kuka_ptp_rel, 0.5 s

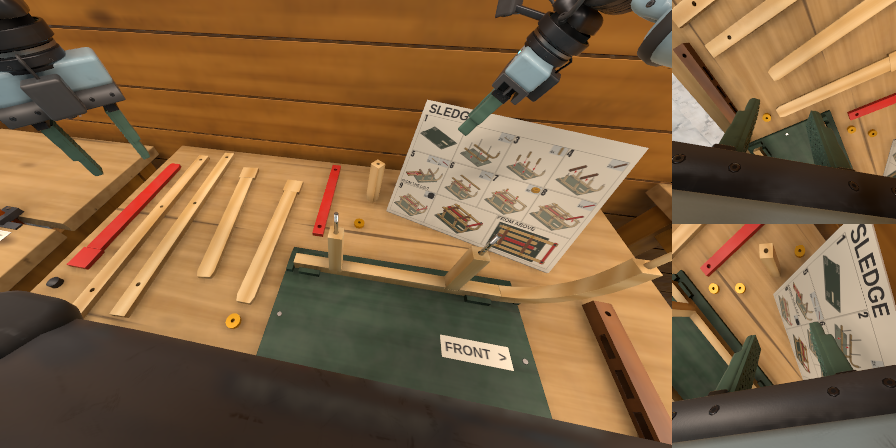R joints 140 30 -102 66 -62 76 151, 653 -166 298, 16 35 -93, 90 -44 -1, 55. L joints 156 71 -103 112 -71 106 92, 420 383 310, 0 0 -100, 77 -64 0, 52. Torso joints 379. Base. Head 10 52. Camera 198 13 514, 60 11 -79, 18 -98 0

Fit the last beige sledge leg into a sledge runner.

R: PTP_REL {A1 -2.86, A2 -11.05, A3 -0.04, A4 -20.69, A5 -0.05, A6 2.45, A7 -2.53}
L: PTP_REL {A1 0.02, A2 -0.02, A3 0.02, A4 0.06, A5 0.03, A6 0.01, A7 0.08}
